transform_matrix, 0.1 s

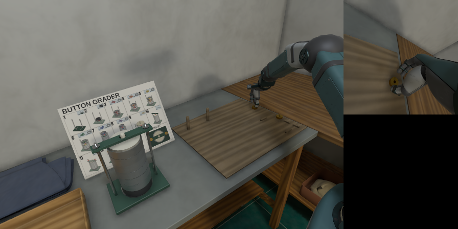R 529 -573 49, 0 0 -100, 62 -79 0, 38, tips 15 20 124, 24 73 125, 6 74 125. Base. Camera 177 376 586, 63 -58 -51, -72 -68 -11
matrix: 0.786 0.619 -0.001 0.529 0.619 -0.786 0.000 -0.573 -0.001 0.000 -1.000 0.049; gripper: 0.038; thumb: 0.015 0.020 0.124; index: 0.024 0.073 0.125; middle: 0.006 0.074 0.125
base: 0.000 0.000 0.000

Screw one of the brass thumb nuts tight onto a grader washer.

matrix: 0.786 0.618 -0.002 0.529 0.618 -0.786 -0.002 -0.573 -0.002 0.000 -1.000 0.034; gripper: 0.036; thumb: 0.015 0.023 0.124; index: 0.024 0.073 0.126; middle: 0.007 0.073 0.125
